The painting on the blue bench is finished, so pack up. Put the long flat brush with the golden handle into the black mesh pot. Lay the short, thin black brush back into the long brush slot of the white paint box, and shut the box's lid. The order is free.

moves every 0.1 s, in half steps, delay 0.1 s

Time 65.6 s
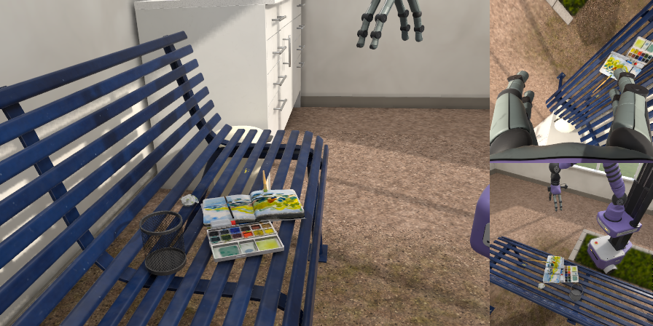C523 R581531492500600500416500446126t518426647i518574647m482574647r482426647e616443421

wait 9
R497504499500502500500
R485514497497516499500t500506500i500494500m500494500r500506500
R469528494495534498500t500512500i500489500m500489500r500511500
R452542493495550498500t500511500i500489500m500489500r500511500
R444550490493560499500t500509499i500490499m500489499r500511499
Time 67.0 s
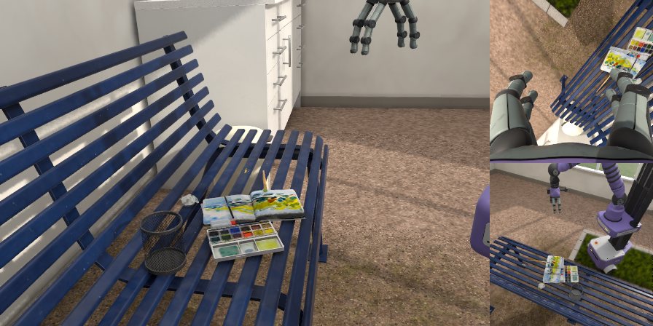C523 R574537491500600497405499468111t518437647i518564647m482564647r482436647e612446425

R440552491493562499500t500506500i500489500m500489500r500511500
R440554491492564498500t500505500i500489500m500489500r500511500
R440554488491564500500t500506500i500488500m500488500r500512500
R441552490492564502500t500507500i500489498m500489498r500511498
R441552490493564504500t500508499i500489493m500489493r500511493
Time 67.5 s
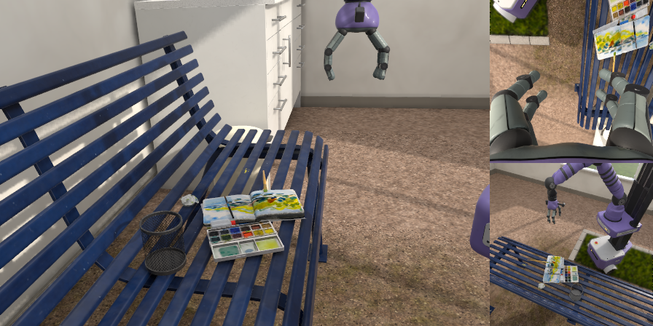C523 R557551488496599489404500528084t518447647i518547646m482547646r482453646e600453432

R440554488493564504500t500508500i500488488m500488487r500512487
R443552489493564504500t500508498i500487486m500488486r500512486
R441552490494564506500t500509494i500496493m500496493r500504493
R441552490495564507500t500509491i500496495m500496496r500504496
R442552487497564506500t500510488m500498498r500502498
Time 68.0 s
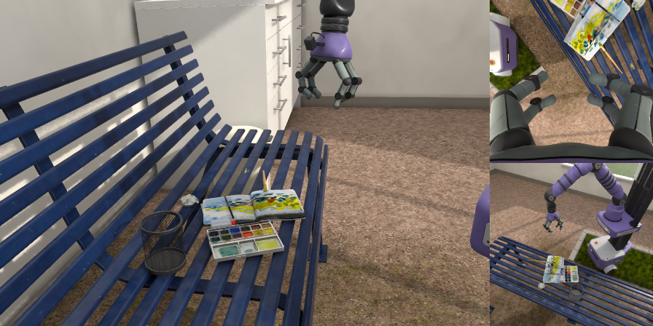C523 R540566485485598488439500579056t518461641i518533633m482533632r482467632e591460435

R442552487498564508500t500510494i500496498m500496498r500504498
R442554487498564508500t500511500i500487494m500487494r500514494
R443554489498564508500t500498502i500500499m500500499r500500499
R440552488499564510500t500499496i500503501m500503501r500497501
R442552487500564509500t500497495
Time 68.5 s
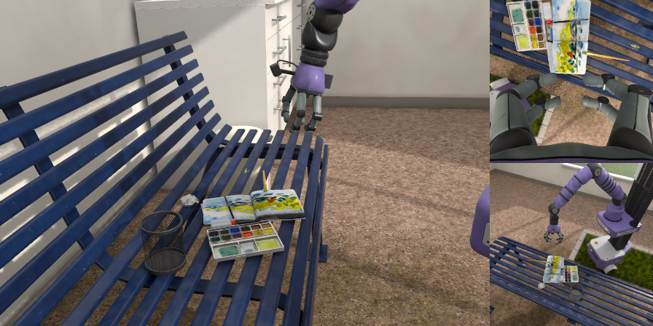C523 R524580482473596499496500600043t518468635i518527629m482527629r482473629e580465433

R441554485502564508500t500501495
R439552486505564509500
R439552486505564509500
R439552486505564509500
R439552486504564507500
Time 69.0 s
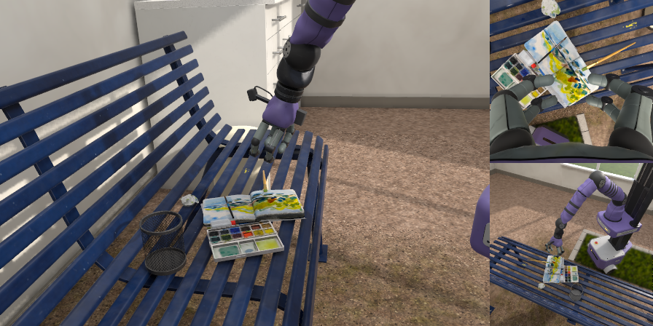C523 R509593479471594517550500587045t518469630i518530631m482530631r482470631e565472427

R439554486506564506500
R438554487509564504500
R439552486509564504500
R439548486509560504500
R450540489506548503500
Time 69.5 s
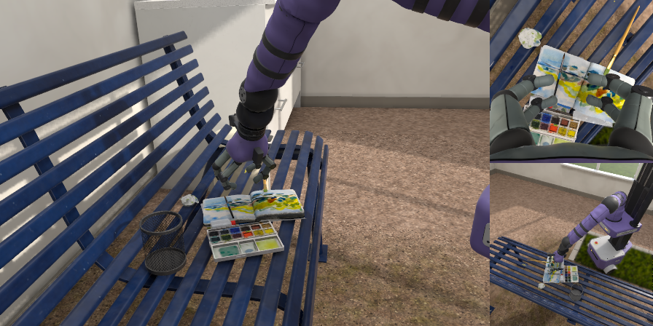C523 R492608476483591537591500542045t518469630i518530631m482530631r482470631e539492403

R465530490505534502500
R481516495504520502500
R491508496503508501500
R500502500
hold
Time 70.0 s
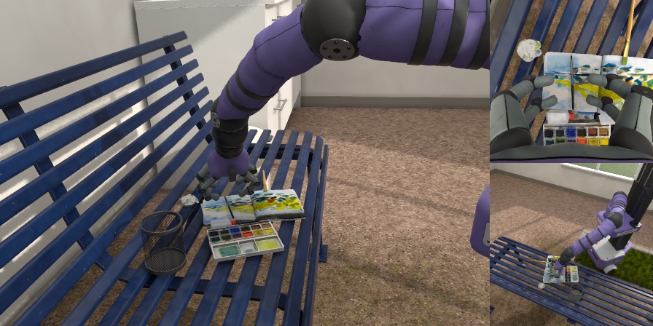C523 R486613475491590543598500520045t518469630i518530631m482530631r482470631e530512390

hold
hold
R499518510t500505500i500497500m500497500r500503500
R499536519500498500500t500510500i500492500m500492500r500508500
R498540517t500504500i500497500m500497500r500503500
R497530511t500504498i500492497m500492497r500508497
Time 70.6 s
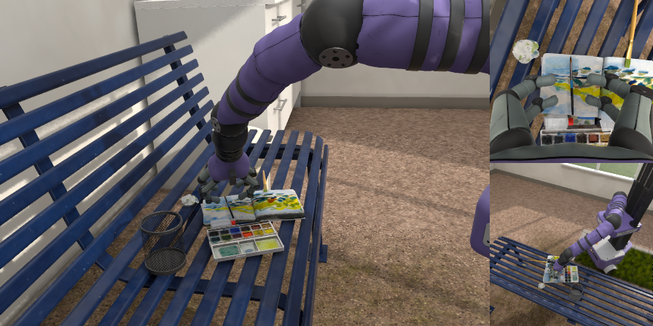C523 R486618477491590543598500521034t518476630i518526631m482526631r482474631e531517393

R500526504t500498500i500498500m500498500r500502500
R501522502t500501500i500495500m500496500r500504500
R500512500t500502501i500497501m500497501r500503501
Rt500504501i500496501m500497502r500504501
Rt500504500
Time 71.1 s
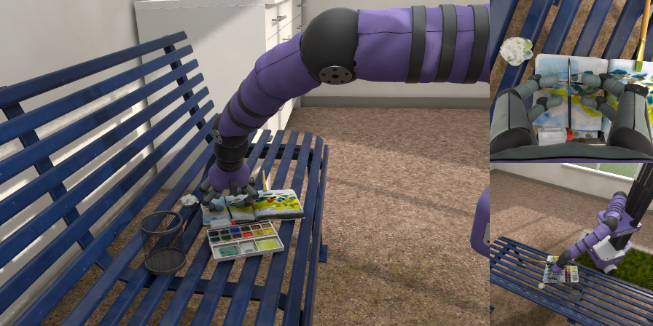C523 R485622478491590543598500521028t518477630i518521630m482520628r482479630e531520395

Rt500503499i500495498m500497500r500505499
Rt500509495i500485492m500487495r500514493
Rt500513493i500479488m500482491r500520489
R500502500t500499501i500504502m500504503r500496502
Rt500494504r500489506
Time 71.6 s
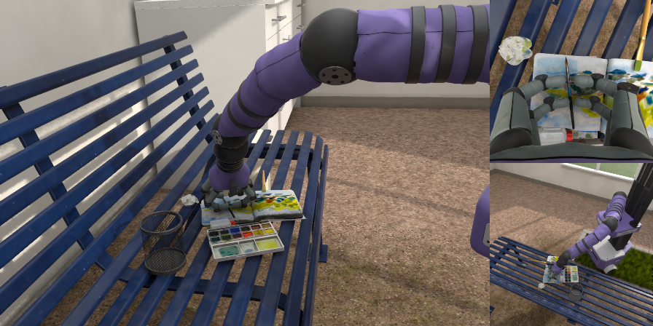C523 R485623478491590543598500521000t518490625i518504623m482509625r482492625e531520395

Rt500492505m500512506r500487506
Rm500510505r500494503
Rm500508504r500496501
R502504499m500507504r500498501
Rm500507504
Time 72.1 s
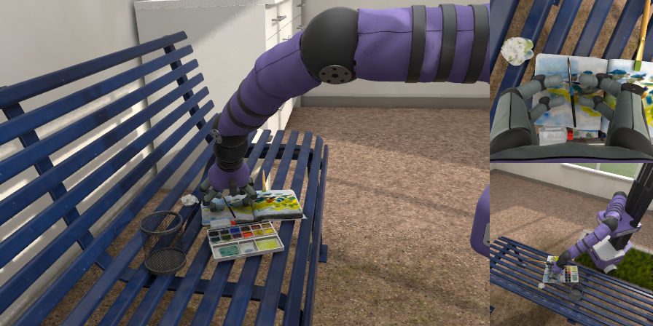C523 R485622478491590543598500521021t518481631i518518630m482518629r482481631e531520395

Rt500507500i500496500m500499502r500504500
Rt500506500m500497501r500505500
Ri500495501m500496501r500506500
Rt500503500i500495501m500496501r500505500
Ri500495500m500496501r500505500
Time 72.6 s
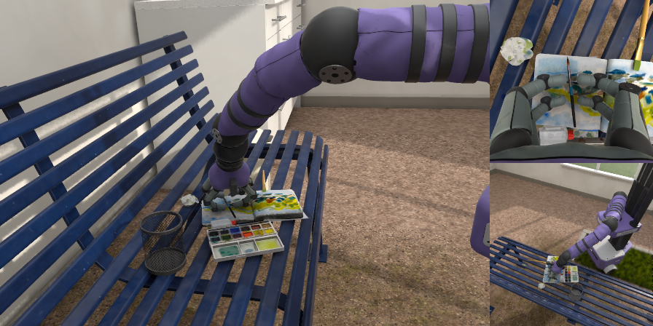C523 R485622478491590543598500521011t518487631i518514631m482515630r482485631e531520395

Rt500503500i500494500m500496501r500505500
Rt500503500i500494500m500501501r500505500
Rt500504500i500495500r500505500
Rt500504500i500496500r500505500
Rt500504499r500504500
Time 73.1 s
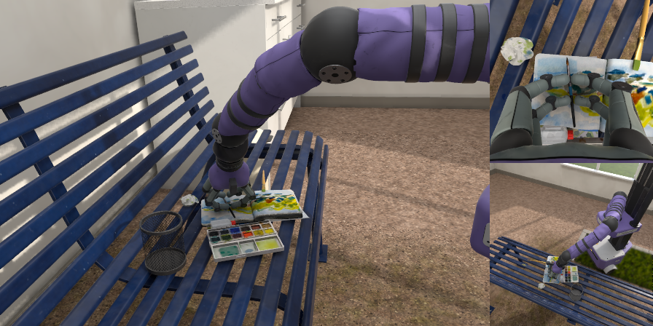C523 R485622478491590543598500521000t518492631i518506631m482512629r482492630e531520395

Rt500500499i500497499m500499501r500501500
Rt500502498i500495497m500497500r500502499
Rm500497500
hold
R500504500
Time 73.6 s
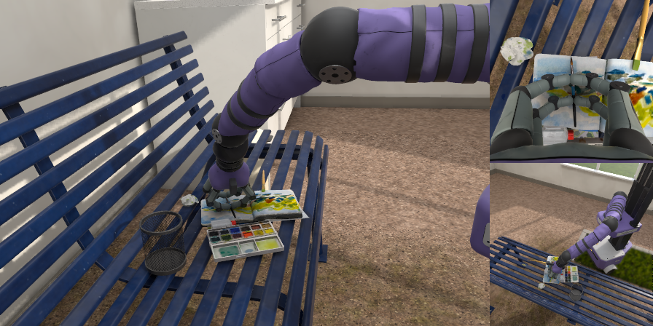C523 R485622478491590543598500521000t518492631i518505631m482511629r482495630e531520395

R500502500
R500496500
R500482500
R502462499t500502499
R502454496500494500500m500498499
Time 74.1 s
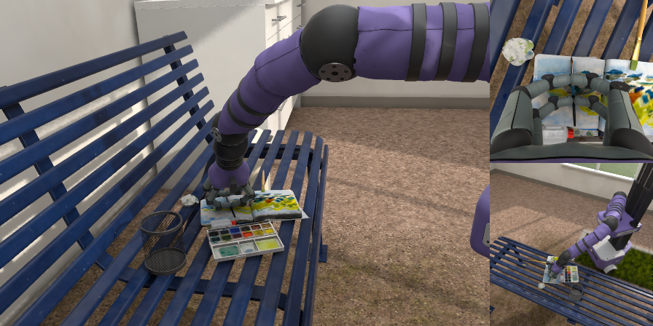C523 R485619478491590543598500521000t518492631i518505631m482511630r482495630e531516394

R501464490498482501500t500501499i500497498
R505480484498472501500
R507492480500462500500
R506498478500456500500
R505500476500456500500
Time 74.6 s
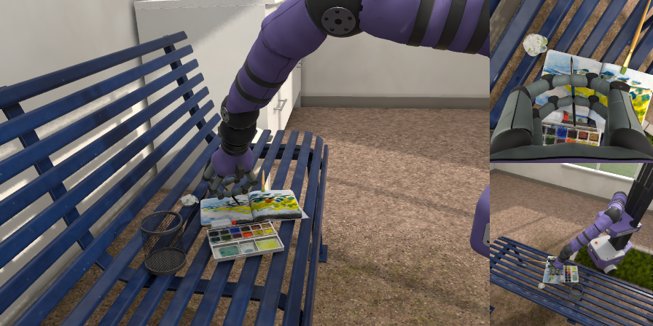C523 R486612474480590539589500545000t518492630i518505631m482511630r482495630e535500400

R506500474500454500500
R506500474500454500500
R505500476500454500500
R504502475498454501500
R505500476498454501500
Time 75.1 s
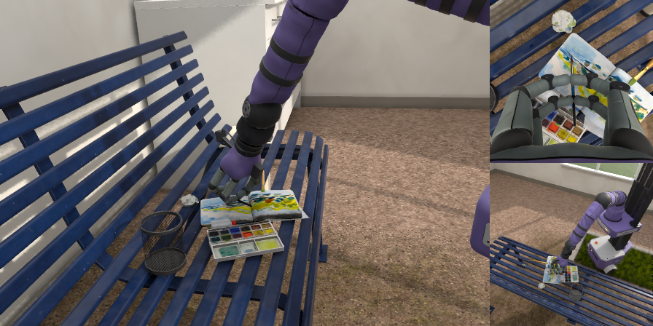C523 R487612468467590529565499576000t518492630i518505631m482511630r482495630e545490415

R507500475500454500500
R505500476500454500500
R505502476498454501500
R505502476498454501500t500501499
R505502476498456501500i500498498
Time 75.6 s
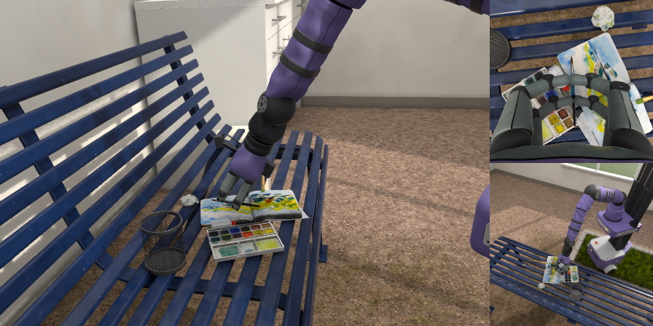C523 R488612460457590510522500598000t518492630i518505631m482511630r482495630e560489434

R505502476497456499500
R505502476499458498500
R504502479500464500500
R503502485498472501500
R502500492498482501500
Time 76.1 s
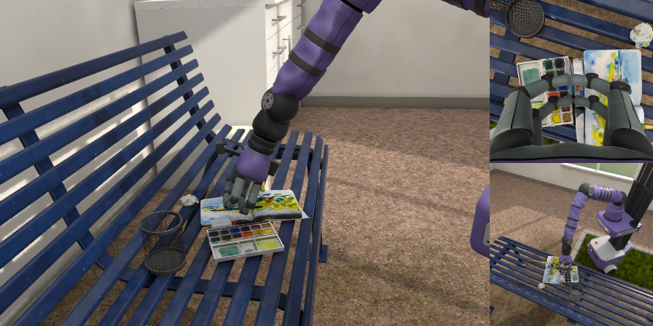C523 R489612453457590494486500599000t518492630i518505630m482511630r482495630e566491440

R500500496500492500500
R501502497
hold
hold
hold
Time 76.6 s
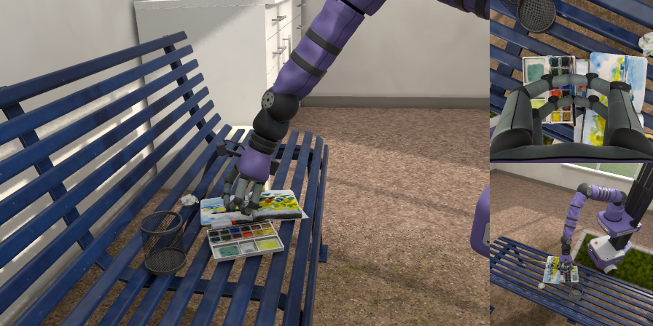C523 R490612452457590490478500598000t518492630i518505630m482511630r482495630e567492442

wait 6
R498516501502500495500
R498532501502502487500
R499536498503502485500
R500528500503502489500
R500524500
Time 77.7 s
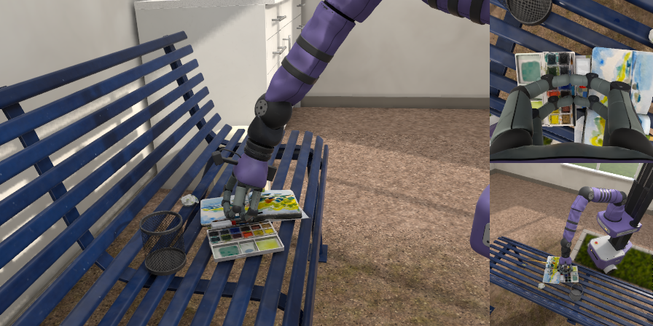C523 R490618452465593492479500598000t518492630i518505630m482511630r482495630e560496437

R500522500501500497500
R501512502
R500504500
R500502500
hold
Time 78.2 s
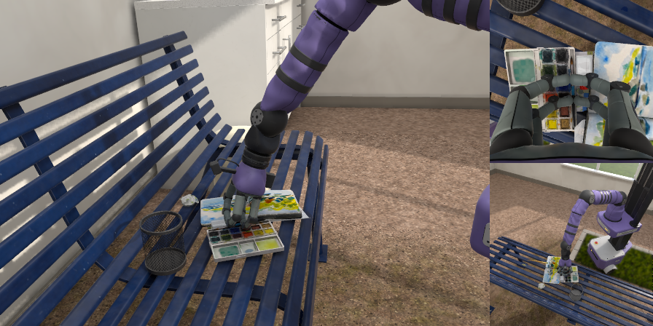C523 R490622452467594493479500598000t518492630i518505630m482511630r482495630e558498437

hold
hold
Ri500499499m500499499r500501499
Rt500497500i500504500m500501500r500497500
Rt500494500i500509500m500503500r500492500
Rt500493501i500510501m500504501r500491501
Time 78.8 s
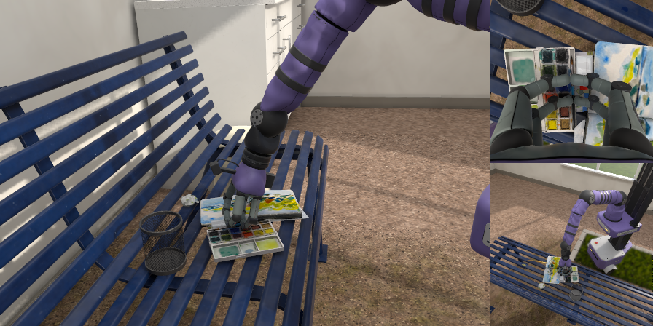C523 R490622452467594493479500598000t518491630i518507630m482511630r482494630e558498437

hold
hold
Ri500501500
Rt500501500i500499500
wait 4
R502472503t500494500i500506500m500505500r500495500
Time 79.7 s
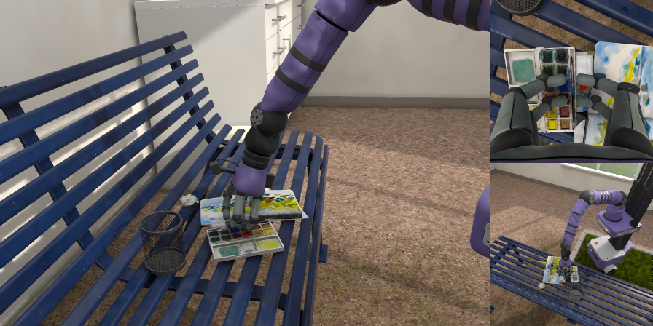C523 R490622452467594493479500598013t518486631i518514631m482515630r482486631e558498437

R506446510501496502500t500489500i500511500m500511500r500489500
R514456533508478502500t500484501i500516500m500516500r500484500
R524482558513460502500t500487501i500513500m500513500r500487500
R528496569514450504500
R531500575516448505500
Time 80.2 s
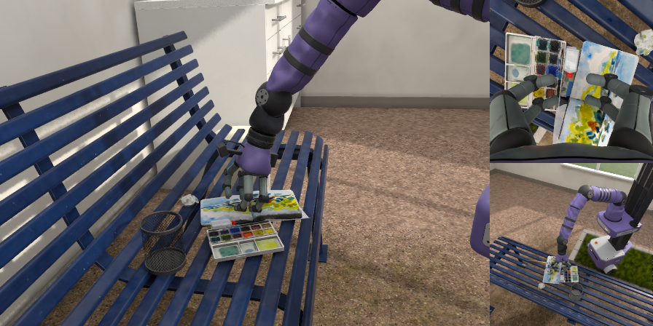C523 R494613463467594492454492589046t518468632i518530631m482531631r482470631e567495443

R531502575516450505500
R531500575516450505500t500501499
R531502575516448505500
R529502576516448505500t500501499
R528502574515450503500
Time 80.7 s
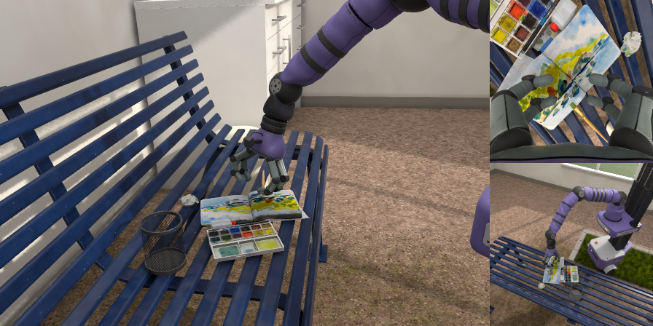C523 R503614484467594490419477554047t518468631i518532631m482532631r482469631e578505453

R530500573515450503500
R530502573516450505500
R529502568515454506500
R523502553511464503500
R513500536508474502500
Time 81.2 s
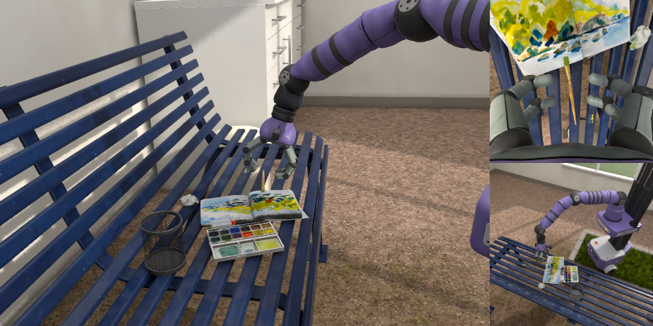C523 R510614503469594488405470511047t518468631i518532631m482532631r482469631e583519457

R506500519505486502500
hold
hold
hold
R496518500t500505500i500495500m500494500r500506500
R491534500501502502500t500510500i500489500m500489500r500511500
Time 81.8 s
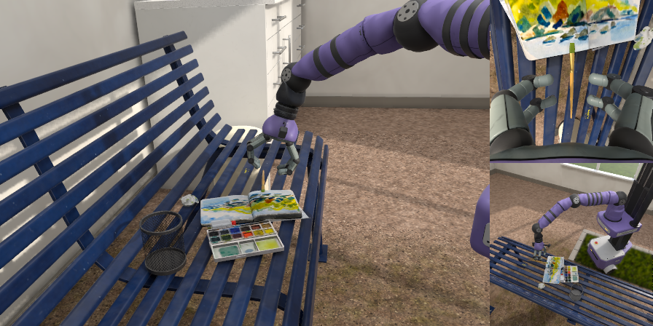C523 R511614505469594488405469505047t518468631i518532631m482532631r482469631e583521457

R487538498t500510500i500488500m500488500r500512500
R488530500501502502500t500501499i500499499m500499499r500501499
R491530496t500502499i500497498m500497498r500503498
R494526497t500501500i500497500m500497500r500503500
R495516498
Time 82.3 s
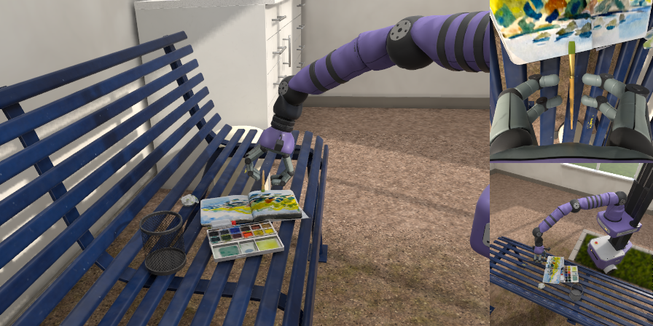C523 R508623505468594489405468506029t518477630i518523630m482522630r482478630e579531455

R497506499t500504500
Rt500502499i500498499m500498499r500502499
Rt500501500i500499500m500499500r500501500
Ri500497499m500498499r500502499
Rt500501501i500498501m500499501r500502501
Rt500505500i500495500m500496500r500505500
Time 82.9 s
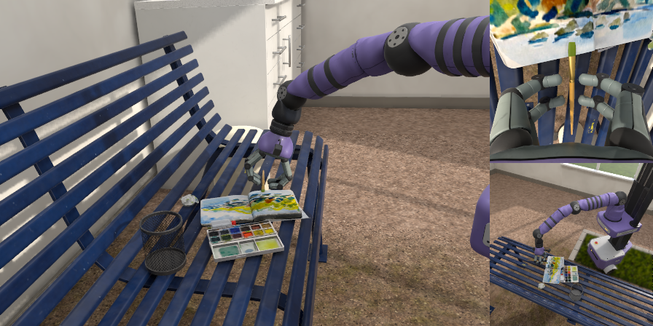C523 R508624505468594489405468506021t518480631i518517630m482517630r482483630e579532455

Rm500496501
Rt500505500i500495500m500495500r500505500
Rt500504500i500495500m500495500r500505500
Ri500495500m500495500r500505500
Rt500504500i500495500m500495500r500505500
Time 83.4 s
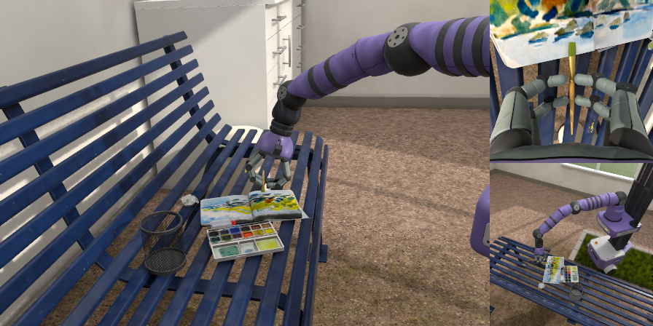C523 R508624505468594489405468506007t518487631i518511631m482511631r482490630e579532455

Rt500504500i500495500m500495500r500505500
Rt500504500i500501500m500499500r500500499
Rt500504499i500501499m500500499r500500499
Rt500501498i500496497m500496497r500504497
Rt500502498i500491496m500492496r500507497
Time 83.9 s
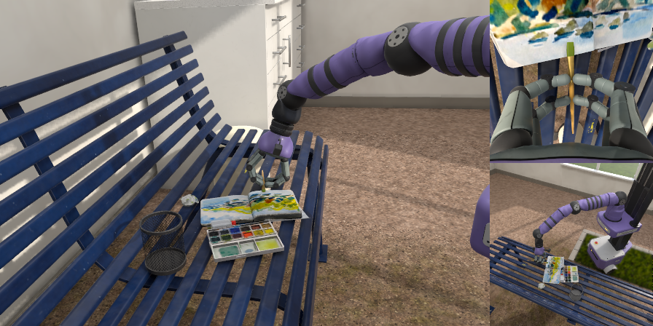C523 R508624505468594489405468506003t518492631i518510631m482510631r482491630e579532455

Rt500503497i500488494m500489494r500510495
Ri500490495m500490495
hold
Rt500505497m500491495
hold
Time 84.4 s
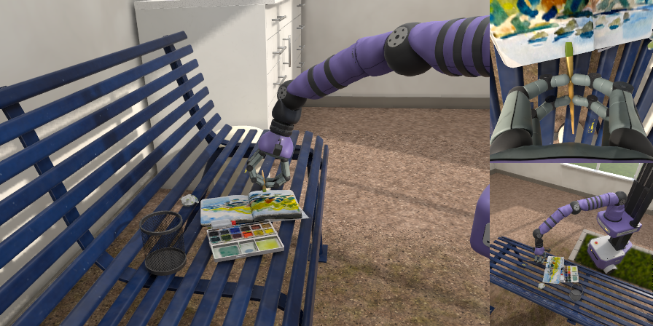C523 R508624505468594489405468506002t518490630i518508631m482509631r482490631e579532455

hold
R505474502
R507446501498502501500
R495430487493508504500
R479430466486514508500
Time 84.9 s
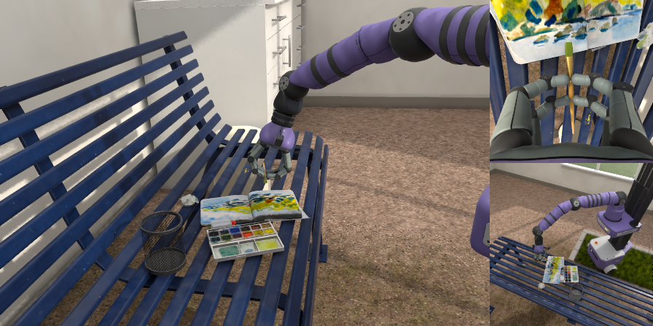C523 R508616505467594489406467508002t518490630i518508631m482509631r482491631e581525456

R463436447479520512500
R452450435475526512500
R446456432473528513500
R447456431472528516500
R447456431472528516500r500511493
